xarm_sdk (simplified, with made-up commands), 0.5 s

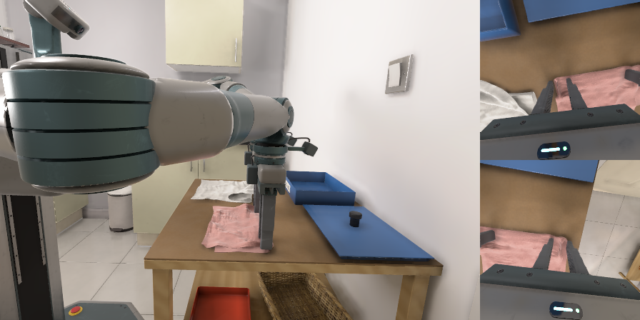R 622 -199 20, 0 0 -100, -1 -100 0, 34. L 623 -8 20, 0 0 -100, -1 -100 0, 34. Base. Camera 553 -689 278, 2 98 -18, 100 -1 4
right.set_servo_cartesian([622.4, -199.3, 20.1, 179.7, -0.2, -0.5])
right.set_gripper_position(226)
left.set_servo_cartesian([623.1, -7.7, 19.6, 179.9, -0.1, -0.6])
left.set_gripper_position(226)
base.move(0.0, 0.0, 0.0)

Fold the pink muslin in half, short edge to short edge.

right.set_servo_cartesian([607.1, -199.6, 18.1, 180.2, 0.1, -0.5])
right.set_gripper_position(273)
left.set_servo_cartesian([610.6, -5.8, 18.1, 179.9, 0.0, -0.1])
left.set_gripper_position(273)
base.move(-0.2, 0.0, 0.0)
